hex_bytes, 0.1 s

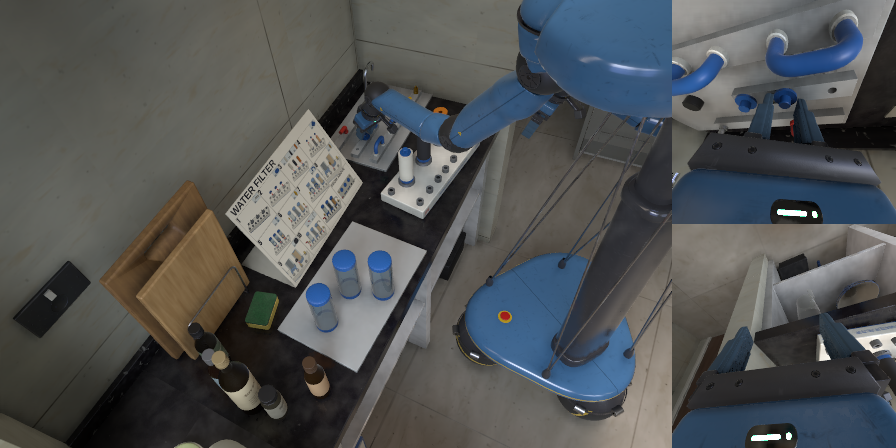R 460 1120 1192, -23 95 18, -62 0 -79, 94. L -63 1174 1287, -24 92 31, -79 0 -61, 31. Base. Camera 1988, -11 79 61, 99 13 0

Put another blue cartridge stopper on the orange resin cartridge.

800800800800800800000800800800800800800FFF800800800
